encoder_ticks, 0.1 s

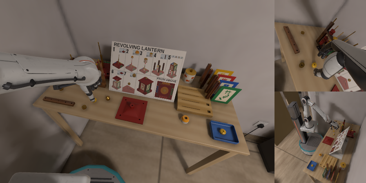R joints 16 2 125 38 35 -85, 561 -41 71, -1 -1 -100, 92 39 -1, 61, tips 21 26 177, 34 107 178, 9 108 178, -14 57 94, -31 56 84. Torso joints 373. Camera 107 -293 622, 66 -1 -75, 2 -100 3
2230,2076,3475,2479,2450,1085,61,21,26,177,34,107,178,9,108,178,-14,57,94,-31,56,84,373

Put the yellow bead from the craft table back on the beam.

2232,2096,3491,2538,2421,1033,61,21,26,177,34,107,178,9,108,178,-14,57,93,-30,56,84,373
